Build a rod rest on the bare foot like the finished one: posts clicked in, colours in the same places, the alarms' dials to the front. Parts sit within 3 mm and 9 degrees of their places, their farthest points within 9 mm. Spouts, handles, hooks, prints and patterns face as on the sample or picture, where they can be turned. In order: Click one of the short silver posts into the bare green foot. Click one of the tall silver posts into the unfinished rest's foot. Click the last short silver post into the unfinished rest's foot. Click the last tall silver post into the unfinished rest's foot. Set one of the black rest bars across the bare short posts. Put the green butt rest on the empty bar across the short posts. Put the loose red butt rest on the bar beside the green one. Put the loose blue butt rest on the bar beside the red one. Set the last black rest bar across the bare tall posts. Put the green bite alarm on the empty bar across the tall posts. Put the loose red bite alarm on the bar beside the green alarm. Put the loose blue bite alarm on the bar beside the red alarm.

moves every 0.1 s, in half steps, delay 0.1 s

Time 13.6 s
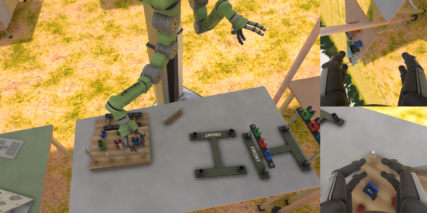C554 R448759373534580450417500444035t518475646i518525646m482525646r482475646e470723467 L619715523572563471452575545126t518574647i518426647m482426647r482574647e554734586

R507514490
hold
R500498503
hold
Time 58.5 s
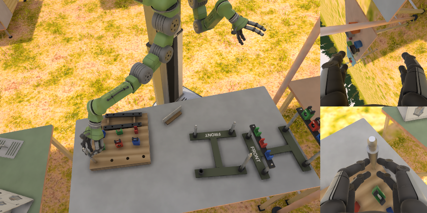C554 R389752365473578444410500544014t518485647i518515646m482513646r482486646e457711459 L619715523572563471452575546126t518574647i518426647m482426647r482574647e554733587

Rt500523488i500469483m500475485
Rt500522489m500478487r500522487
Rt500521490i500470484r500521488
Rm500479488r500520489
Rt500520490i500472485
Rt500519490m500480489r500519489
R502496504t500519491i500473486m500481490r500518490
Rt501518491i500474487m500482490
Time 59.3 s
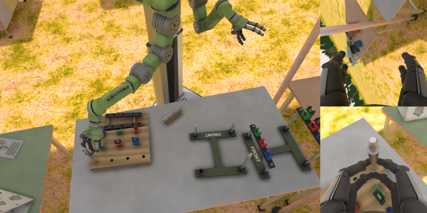C554 R389752365473578444410500544009t518488646i518513645m482505643r482494643e456711459 L619715523572563471452575546126t518574647i518426647m482426647r482574647e554733587

Rr500517491
Rm500483490
hold
R502484501t500521489i500470484m500479487r500521488
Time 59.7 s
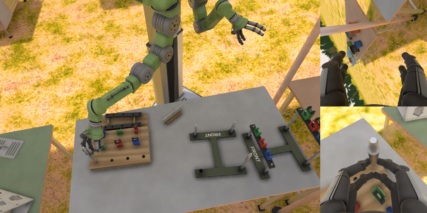C554 R389752365473578444410500544009t519488646i518513645m482505643r482494643e457711459 L619715523572563471452575546126t518574647i518426647m482426647r482574647e554733587

R502458501i500469483m500478487r500522487
R504440501
R509438502
R531448498
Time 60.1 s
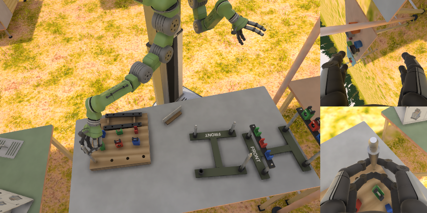C554 R390745365472578444410500544009t519488646i518513645m482505643r482495643e456708459 L619715523572563471452575546126t518574647i518426647m482426647r482574647e554733587

R560460493t499522489
R588472489500498500500
R602480487500496500500
R610488487500490500500
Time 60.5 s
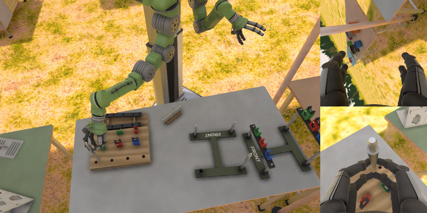C554 R401737364473578443410500544009t518488646i518513645m482505643r482495643e462708459 L619715523572563472452575545126t518574647i518426647m482426647r482574647e554733587

R610494487500484500500
R610498487500478500500
R608502486500472500500
R608504486500468500500
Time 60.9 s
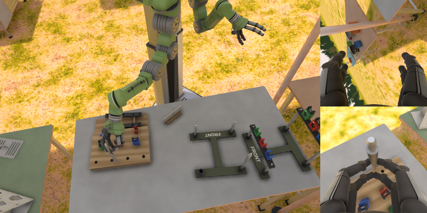C554 R424735360478578441406499534009t518488646i518513645m482505643r482495643e472711462 L619715523572563472452575546126t518574647i518426647m482426647r482574647e554733587

R607506487501466498500
R607504487500466497500
R608506489500466497500
R608506489500466500500
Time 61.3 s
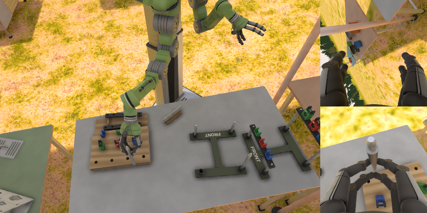C554 R447737357493578438401499511009t518488646i518513645m482505643r482495643e478712464 L619715523572563472452575546126t518574647i518426647m482426647r482574647e554733587

R607506487500468500500
R607506487500470500500
R608506486501472498500
R608506486500478497500
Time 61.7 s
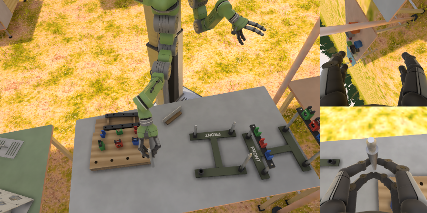C554 R470738354507578438401499488009t518488646i518513645m482505643r482495643e484713464 L619715523572563472452575546126t518574647i518426647m482426647r482574647e554733587

R608504486498484499500
R608502489498490499500
R607498487
R607498487
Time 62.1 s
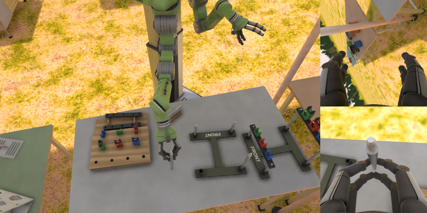C554 R494740350515578439403500476009t518488646i518513645m482505643r482495643e490713462 L619715523572563472452575546126t518574647i518426647m482426647r482574647e554733587

R607498487500500500500
R594500491
R572500494
R544500498
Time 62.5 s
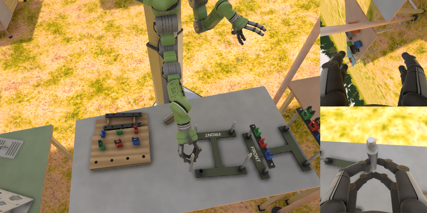C554 R516740347515578439403499476009t518488646i518513645m482505643r482495643e498712459 L619715523572563472452575546126t518574647i518426647m482426647r482574647e554733587

hold
hold
R498496503
hold
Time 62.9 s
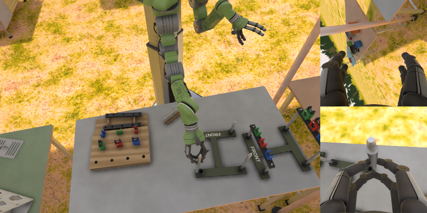C554 R521741346515578439403500476009t518488646i518513645m482505643r482495643e500712458 L619715523572563471452575546126t518574647i518426647m482426647r482574647e554733587

hold
hold
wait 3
R515498506500500497500
R528500509501500496500
